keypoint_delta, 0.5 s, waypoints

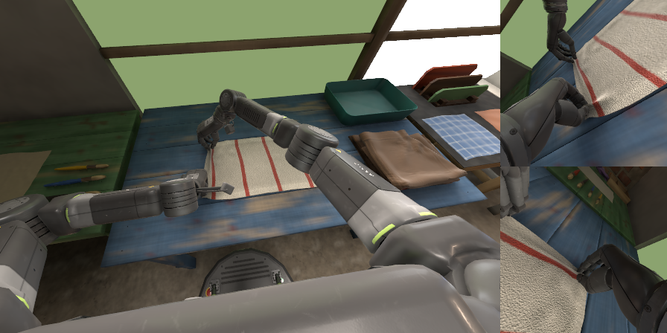R -156 537 461, -2 100 0, -99 -2 -11, 0, tips 18 43 122, 21 56 126, 5 56 125, -13 48 122, -27 50 109. L -147 533 256, 0 100 0, 14 0 -99, 0, tips 16 -46 121, 17 -61 125, 4 -55 124, -12 -53 122, -28 -55 109. Base. Head -8 52. Camera 1335, 1 83 56, 100 -1 0

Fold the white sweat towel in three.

R501488501502500501502501501t504534480i498473488m500487494r500499500l500499500 L500484500500501500500501500t505471482i503524490m501507497r500500500 B500499500 E499500
